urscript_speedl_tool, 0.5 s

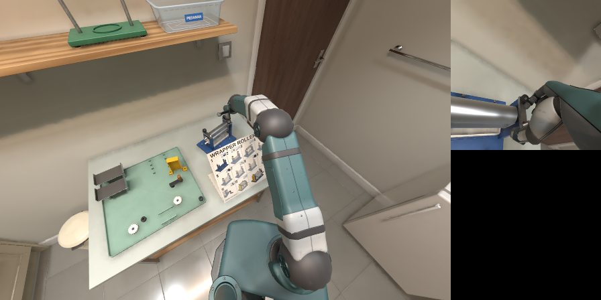R 12 641 714, 0 100 0, -23 0 97, 29, tips 15 17 124, 15 77 125, 6 44 74. Base. Camera 804, 0 80 60, 100 0 0

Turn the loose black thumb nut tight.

speedl(in_tool([0.037, 0.037, 0.000, -0.01, 0.00, -0.05]), a=5)
rq_move(178)
set_thumb([0.000, 0.000, 0.000])
set_index([0.000, 0.000, 0.000])
set_middle([0.000, 0.000, 0.000])
set_base([0.000, 0.000, 0.000])
